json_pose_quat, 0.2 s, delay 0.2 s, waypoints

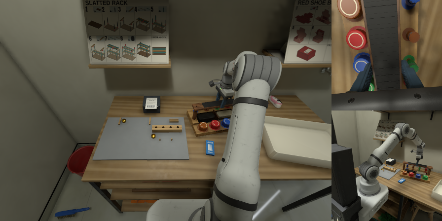R 672 -182 155, 0 0 -100, 98 19 0, 51. Base. Head 0 44. Camera 6 150 733, 72 0 -69, 0 -100 0
{"arm": {"position": [0.672, -0.182, 0.155], "rotation": [0.001, -0.635, -0.772, 0.000], "gripper": 0.051}, "base": [0.000, 0.000, 0.000], "head": [0.000, 0.767]}

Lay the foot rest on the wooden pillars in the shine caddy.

{"arm": {"position": [0.672, -0.182, 0.145], "rotation": [0.002, -0.638, -0.770, 0.000], "gripper": 0.040}, "base": [0.001, 0.000, 0.000]}
